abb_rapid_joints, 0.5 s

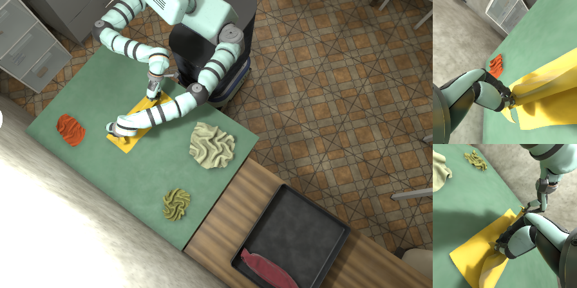R joints 126 29 -67 99 107 -123 133, 548 95 95, 0 0 -100, 100 6 0, 0, tips 13 25 103, 17 32 101, 4 33 102. L joints 123 39 -77 43 139 -77 -24, 765 52 82, 12 4 -99, -31 95 0, 0, tips 13 -28 104, 18 -40 105, 3 -39 106. Torso joints 39. Base. Camera 798 600 1245, -20 -15 -97, -57 82 -1
T_ROB_R: MoveAbsJ [126.2,28.6,-67.4,98.9,107.4,-123.2,133.3], vmax, fine, tool0;
T_ROB_R: g_MoveTo 0.0;
T_ROB_R: Set_thumb [13.4,25.2,103.1];
T_ROB_R: Set_index [16.8,32.1,101.5];
T_ROB_R: Set_middle [4.1,33.1,102.5];
T_ROB_L: MoveAbsJ [122.7,39.0,-77.5,43.4,139.0,-77.0,-24.4], vmax, fine, tool0;
T_ROB_L: g_MoveTo 0.0;
T_ROB_L: Set_thumb [13.2,-28.0,104.4];
T_ROB_L: Set_index [18.0,-40.0,104.8];
T_ROB_L: Set_middle [3.0,-39.2,105.6];
Set_torso [39.0];
Set_base [0.0,0.0,0.0];

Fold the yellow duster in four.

T_ROB_R: MoveAbsJ [127.3,36.4,-66.5,105.1,112.0,-123.7,133.0], vmax, fine, tool0;
T_ROB_R: Set_thumb [16.0,52.6,90.3];
T_ROB_R: Set_index [14.4,17.6,91.6];
T_ROB_R: Set_middle [4.4,26.7,98.3];
T_ROB_L: MoveAbsJ [125.0,35.8,-78.2,43.3,135.4,-74.3,-21.3], vmax, fine, tool0;
T_ROB_L: Set_thumb [17.1,-63.5,85.8];
T_ROB_L: Set_index [14.3,-17.6,91.6];
T_ROB_L: Set_middle [5.0,-26.9,98.1];
Set_base [0.0,-0.2,0.0];
